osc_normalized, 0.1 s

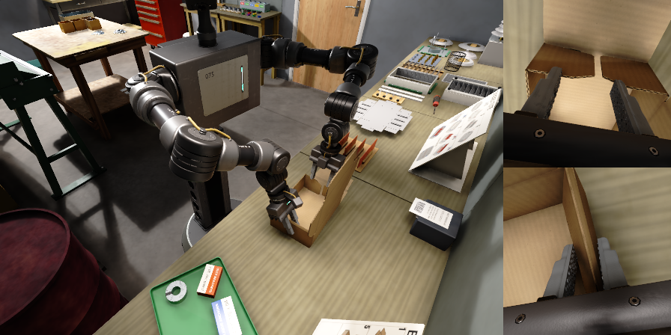R 562 -95 44, 44 8 -90, 12 -99 -3, 25. L 509 120 81, 1 -14 -99, 99 13 -1, 56. Base. Camera 862 -543 776, -55 50 -66, 68 73 -1

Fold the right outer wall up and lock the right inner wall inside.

[0.003, -0.014, -0.011, 0.000, 0.000, 0.000, 0.85, 0.000, 0.000, 0.000, 0.000, 0.000, 0.000, -0.01, 0.000, 0.000, 0.000]
